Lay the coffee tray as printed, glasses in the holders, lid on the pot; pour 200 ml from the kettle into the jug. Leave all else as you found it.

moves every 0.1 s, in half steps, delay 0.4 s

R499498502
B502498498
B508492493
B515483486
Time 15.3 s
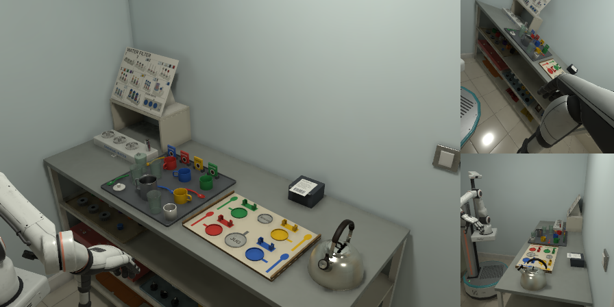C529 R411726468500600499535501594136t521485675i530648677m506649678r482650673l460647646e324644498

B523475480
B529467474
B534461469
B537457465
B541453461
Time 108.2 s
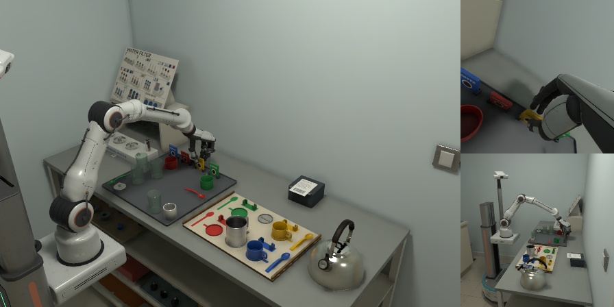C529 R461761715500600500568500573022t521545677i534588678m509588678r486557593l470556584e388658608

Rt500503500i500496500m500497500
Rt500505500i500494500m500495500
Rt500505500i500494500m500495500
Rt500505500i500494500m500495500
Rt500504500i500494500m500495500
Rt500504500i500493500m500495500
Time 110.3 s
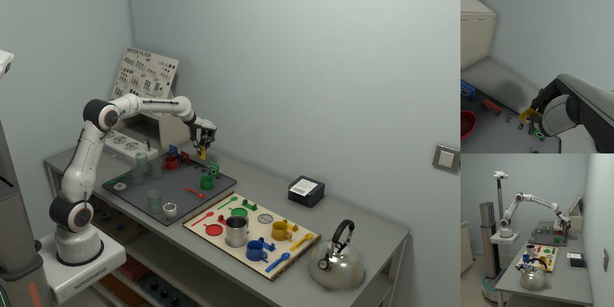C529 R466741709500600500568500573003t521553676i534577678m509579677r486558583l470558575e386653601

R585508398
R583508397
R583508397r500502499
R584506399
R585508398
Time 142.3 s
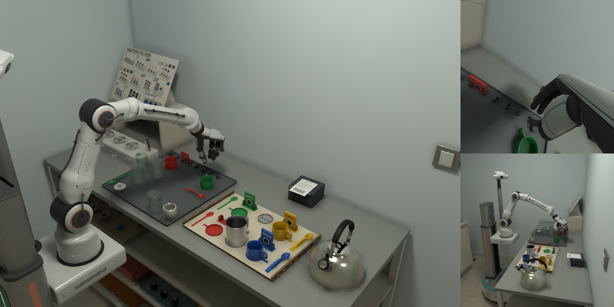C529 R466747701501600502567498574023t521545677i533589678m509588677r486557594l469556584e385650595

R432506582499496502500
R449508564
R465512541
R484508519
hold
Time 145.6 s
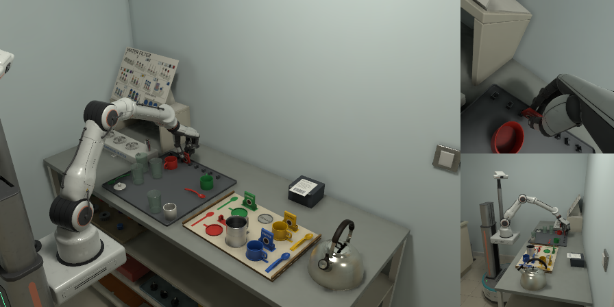C529 R441761729500600500567500574007t522553677i534581679m509581678r486557594l469556584e381659614

Rt501512496i499494498m500496498
R501490498t501510497r500500496l501501496
R501478498r500500496l501501497
R501458494r500500496l501501497
R503440490r500501496l500501497
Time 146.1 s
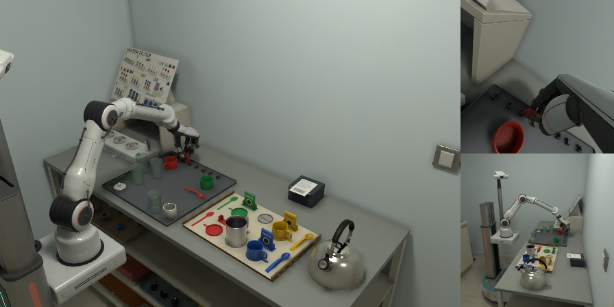C529 R442761729500600500567500574004t522554677i534579679m509580678r486557591l470557582e381659614

R512434472r500501496l500500497
R523442442m499495498r500501496l500501497
R535458415
R545472397r499501497l500501497
R549488388
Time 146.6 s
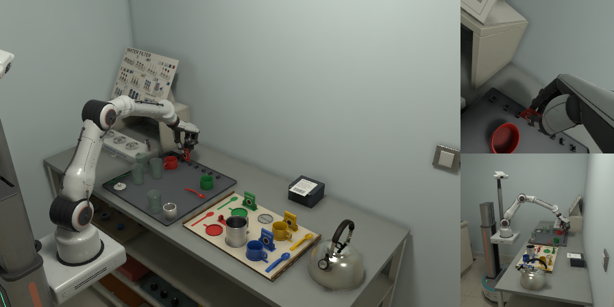C529 R442751728500600500567500574003t522555676i534579679m509580678r486558585l470558576e380656609

R549496384
R550500382r500502499
R549502384
R549504384498502499500
R548504385
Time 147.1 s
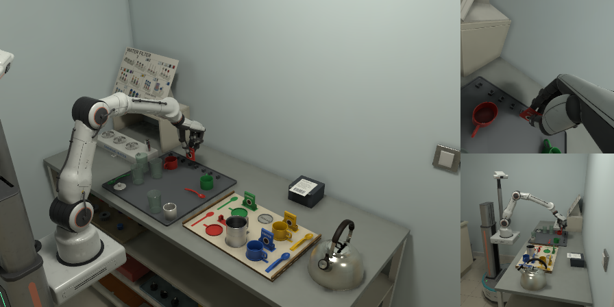C529 R454744699500600501567499574003t522555676i534579679m508580678r486559580l469559572e378647591

R548502385
R548502385
R549504384i498494497m500496498r499501499
R549504384
R549504384
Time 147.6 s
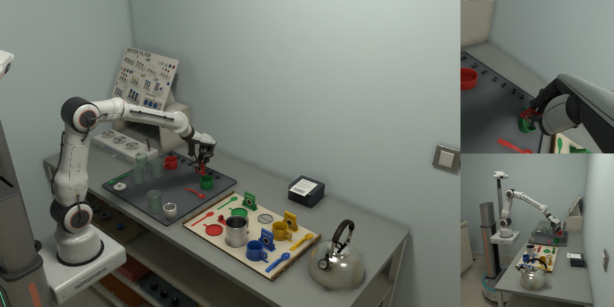C529 R467745668500600501567499574003t522555676i534579679m508580678r486560580l469559572e374643578

R550502386
R550504386
R548508387
R546510391
R542510402
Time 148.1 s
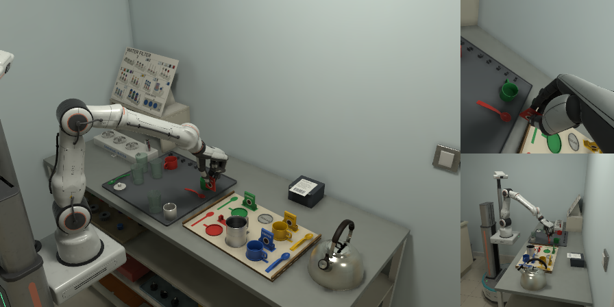C529 R479746639500600501568499574003t521555676i534579678m509580678r485561579l469559572e374642571

R532512426
R520514454498502499500
R509510478
R502504492
hold
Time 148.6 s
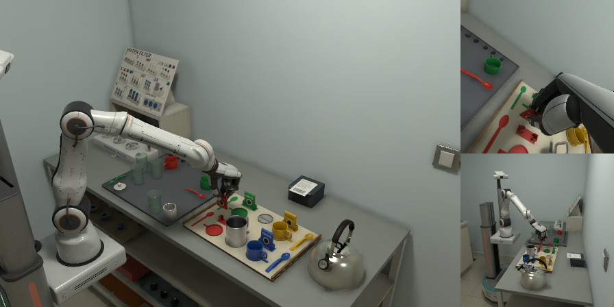C529 R491748610500600501568499574003t521555676i533579678m509580678r485561579l469559572e380643567

hold
hold
hold
hold
R496500503
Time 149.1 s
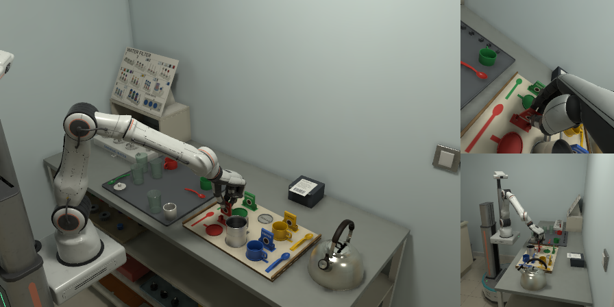C529 R493750606500600500568500573003t521555676i534579678m509580678r485561579l469559572e381643567

hold
hold
R497498501
hold
R498500499499500502500
R498508499495500504500
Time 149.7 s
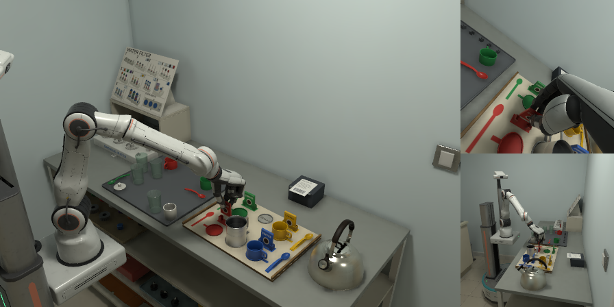C529 R493750606500600500568500573003t521555676i534579678m509580678r485561579l469559572e381643567

R500516500493502505500
R499522502493504505500
R500526500
R498528499
R498524499
R498518499
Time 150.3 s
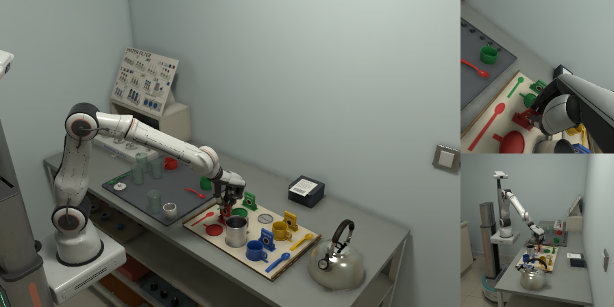C529 R493753606497600496569505572003t521555676i534579678m509580678r485561579l469559572e383644568

R498512499
R498506499
hold
hold
Rt501505498i499497499m500497499
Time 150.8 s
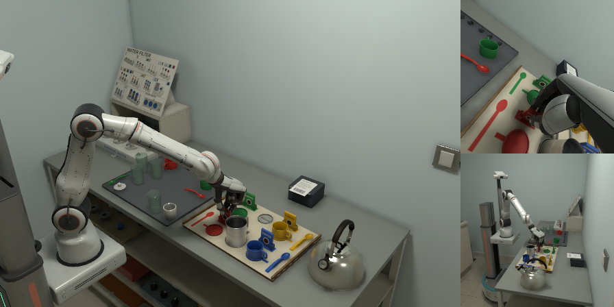C529 R493760606496600495569506572003t521555676i533579678m509580678r485561579l469559572e386645568

Rt500501500i500499500m500499500
Rt500499500i500501500m500501500
Rt500499500i500502500m500502500
Rt500498500i500503500m500503500
Rt500498500i500503500m500503500
Rt500495500i500505500m500505500r500499502l500499502
Rm500503500r500497509l501497507
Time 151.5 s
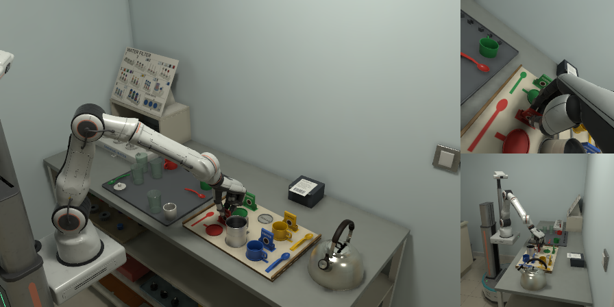C529 R493760606496600496569506572006t521553677i534579678m509581678r485561579l469559572e386645568

Rr500499507l501498505
Rr500499504l501498508
R498494499r500500503
R498484499l501499506
R498470499t500499500r500500503l501500503
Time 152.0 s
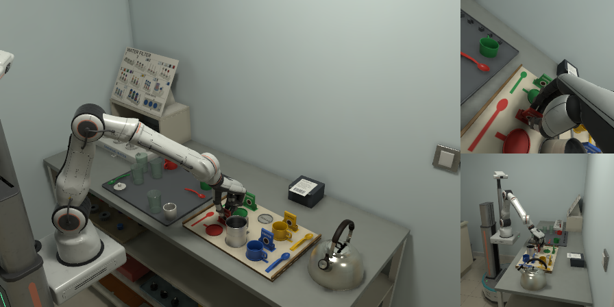C529 R493760606496600496569506572017t521548677i533585678m509586678r486558585l469557577e386645568

R498456499r500500503
R500452500r500500503
R500460500
R497478501r500499502
R498490499
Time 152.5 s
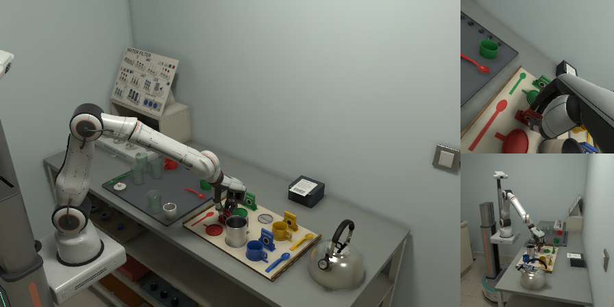C529 R493756606496600496569506572018t521547677i533586678m509586678r486558590l470555584e383644568

hold
hold
hold
hold
hold
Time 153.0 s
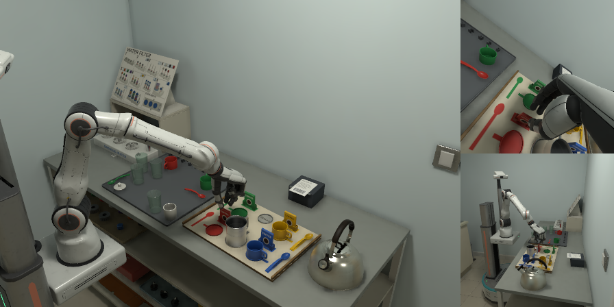C529 R493749606496600496569506572018t521547677i533586678m509586678r486557593l470556584e381643568

hold
hold
hold
hold
R487498502500496500500t500496500i500504500m500504500
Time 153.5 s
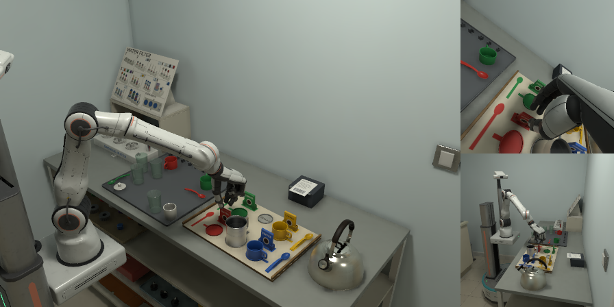C529 R493749606496600496569506572018t521547677i533586678m509586678r486557593l470556584e381643568

R475498505500490500500t500491500i500510500m500510500
R452496509501482498500t501486500i500514500m500514500
R430496513503474499500t501483500i500517500m500517500
R408494517503466499500t500484500i500515500m500515500
R391494520503460499500
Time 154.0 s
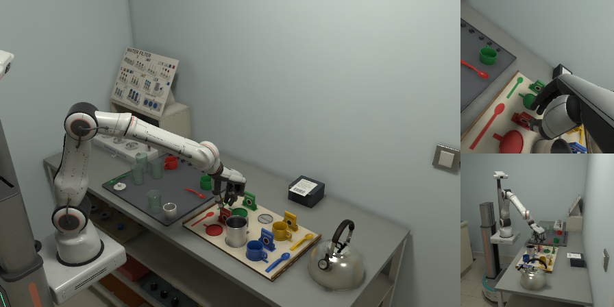C529 R491749606496600495568506573022t521545677i533588678m509588678r486557593l470556584e380643567

R382494522504458500500t500495500
R380496523504456502500
R382500522503456504500
R388506520504458505500
R402516519504464505500
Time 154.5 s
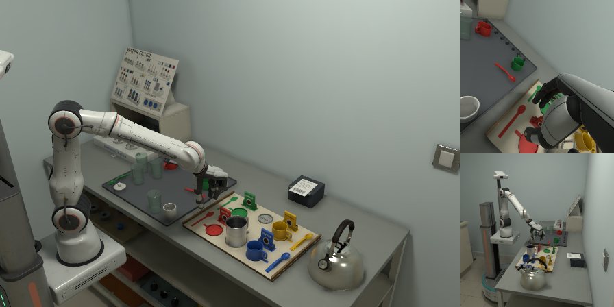C529 R465748612501600497540502592066t521523677i533610678m509610678r486557593l470556584e364640565

R423524514503472504500
R452526509502482505500
R478524502500492504500
R493516501
R497506501501498503500
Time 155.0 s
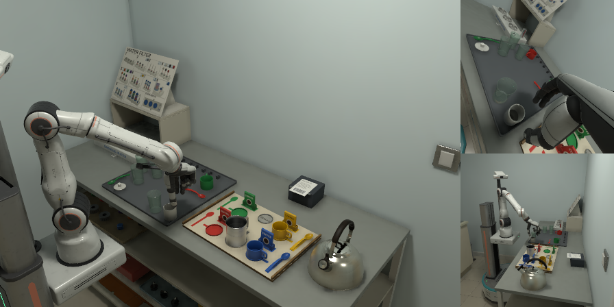C529 R440750617502600500508500600067t521522677i533610678m509610678r486557593l470556584e350640562

hold
hold
hold
hold
R503498499
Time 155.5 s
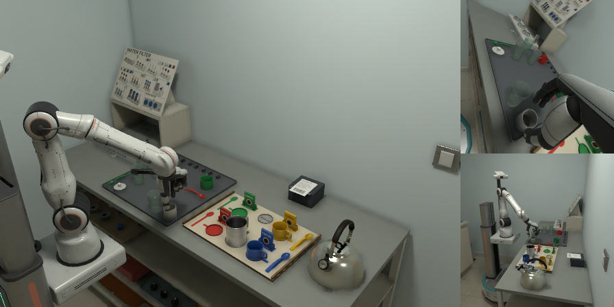C529 R435754618500600500501500600067t521522677i533610678m509610678r486557593l470556584e352640563

R503500499
hold
hold
hold
R500514500
R500530500
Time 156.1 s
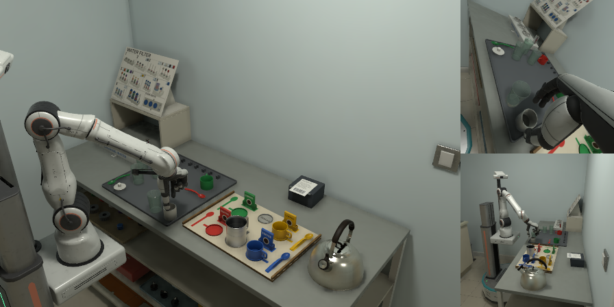C529 R435754618500600500501500600067t521522677i533610678m509610678r486557593l470556584e353640563

R500540500
R500538500
R501532498
R501524498
R500514500
hold
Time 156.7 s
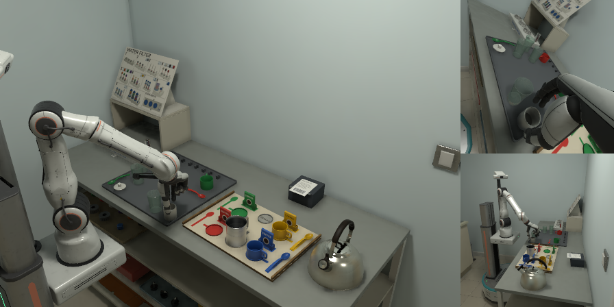C529 R435761618499600500501500600067t521522677i533610678m509610678r486557593l470556584e358640564

R498498499
hold
Rt500504500i500497500m500497500
Rt500507500i500495500m500495500
Ri500495500m500495500
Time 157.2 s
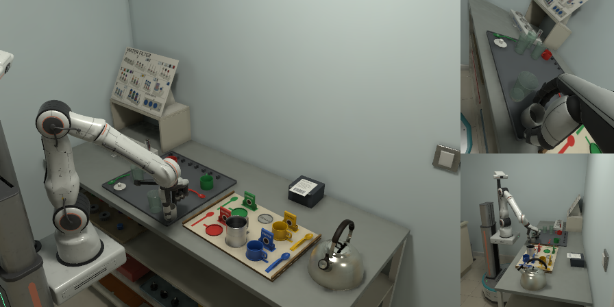C529 R436765618499600500501500600067t521522677i533610678m509610678r486557593l470556584e360640565

Rt500504500i500495500m500495500
Rt500504500i500495500m500495500
Ri500495500m500495500
Rt500504500i500495500m500495500
Rt500499500i500501500m500495500
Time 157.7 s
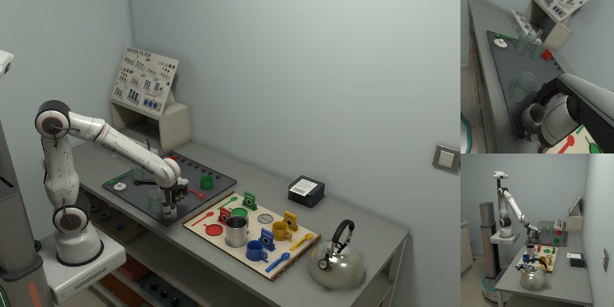C529 R436765618500600500501500600054t521529677i533604678m509605678r486557593l470556584e360640565

Rt500504499i500498499m500499499
Rt501512498i499495499m500497499r500501497l500500497
Rt501520496i499491498m500494497r500500496l501500496
Rt501519496m500492497r500500496l501501496
R500496500t501518496i499490498m500491497r500500496l501501496
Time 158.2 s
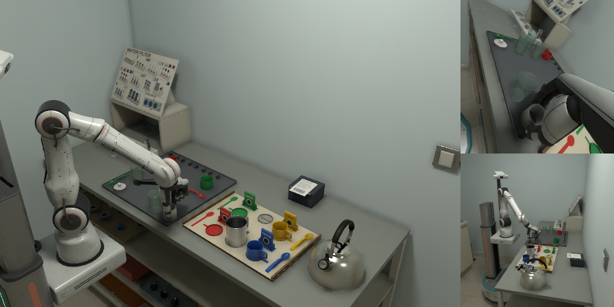C529 R436765618500600500501500600049t522530677i534601678m509599678r486557593l470556584e360640565

R500486500r500500496
R503470499r500501496l500501497
R509446500500502500500r500501496l500501497
R522428498500504500500
R552426496500508500500r500501496l500501497
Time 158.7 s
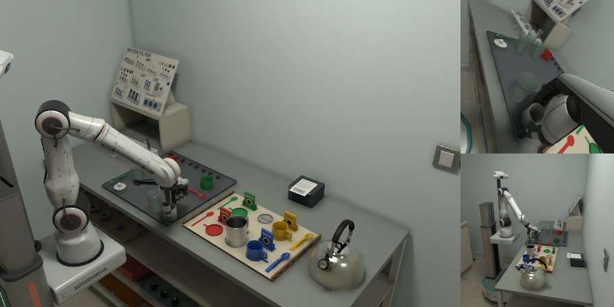C529 R436763618500600500501500600046t522533676i534600678m509600677r486557587l470557578e359640564

R584438494500512500500
R607454493499516502500
R619466492500518500500r499502498l500501498
R624480492500520500500
R622486491499520497500
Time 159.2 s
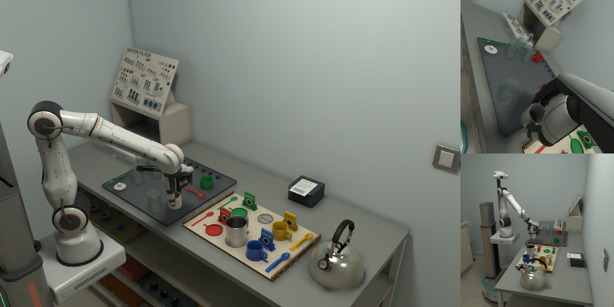C529 R446748617500600500507500600046t522533676i534600678m509600677r486559581l469558574e358640564

R622488491499518497500
R621488493499518497500
R624490492500520496500
R624490492500520496500
R622494491502520496500
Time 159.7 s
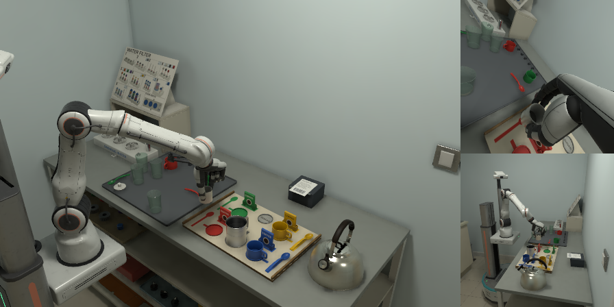C529 R480741615498600500524500597046t522533676i534600678m509600677r485560580l469559572e381643568

R622500491500520496500
R619516492500518496500
R611534495500516496500
R583554496500514496500
R556562497501510494500
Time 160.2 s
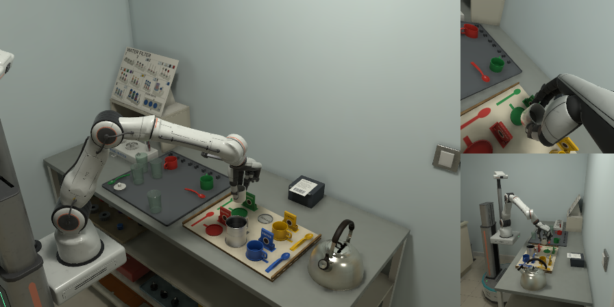C529 R513740612498600500542501591046t522533676i534600678m509600677r485560580l469559572e405654569

R526554498
R507536499500502496500
R499516502
hold
R497496501
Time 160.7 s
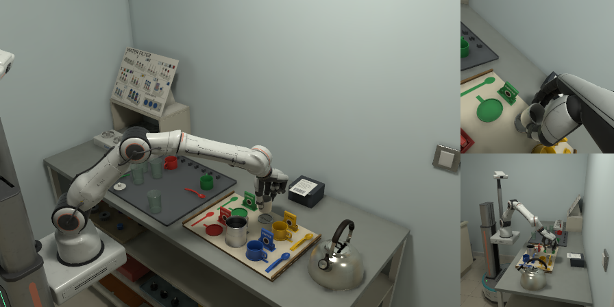C529 R534754611498600500551501586046t522533676i534600678m509600677r485560580l469559572e421667570

hold
hold
hold
R496496500
hold
R496496500
